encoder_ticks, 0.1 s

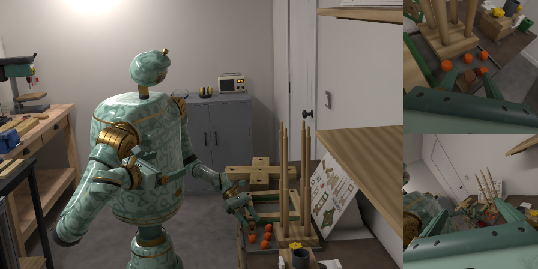R joints -13 48 58 119 -71 103 -62, 285 -361 487, 36 93 -7, 90 -37 -23, 110. L joints 0 25 -37 113 14 -49 -147, 414 89 70, 70 -39 -60, -48 -88 0, 57. Torso joints 413. Base. Camera 777 -1365 911, -34 89 -30, 94 33 -7
1904,2596,2710,3406,1241,3219,1337,110,2047,2332,1624,3334,2207,1488,376,57,413,0,0,2048

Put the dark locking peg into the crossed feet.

1903,2595,2709,3406,1240,3220,1335,110,2049,2333,1622,3330,2205,1492,376,57,414,0,0,2048
